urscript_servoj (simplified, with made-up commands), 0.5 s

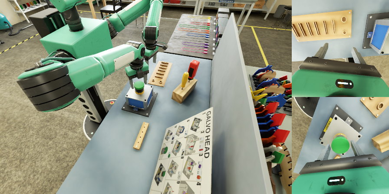R joints 121 32 -109 123 -70 74 129, 436 -91 154, 1 1 -100, 71 71 2, 70. L joints 120 39 -113 127 -72 74 65, 433 137 132, 0 0 -100, -26 -96 1, 80. Torso joints 568. Base. Camera 669 -586 666, -24 61 -75, 94 33 -3
right: servoj([2.1132, 0.5668, -1.9073, 2.1535, -1.2138, 1.2977, 2.2504])
right: rq_move(93)
left: servoj([2.1015, 0.6821, -1.9676, 2.2104, -1.2636, 1.2968, 1.1391])
left: rq_move(70)
set_torso([0.568])
set_base([0.000, 0.000, 0.0000])

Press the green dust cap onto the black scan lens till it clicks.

right: servoj([2.1592, 0.5842, -1.8871, 2.1484, -1.1552, 1.3308, 2.2252])
left: servoj([2.1006, 0.6811, -1.9682, 2.2099, -1.2646, 1.2962, 1.1394])
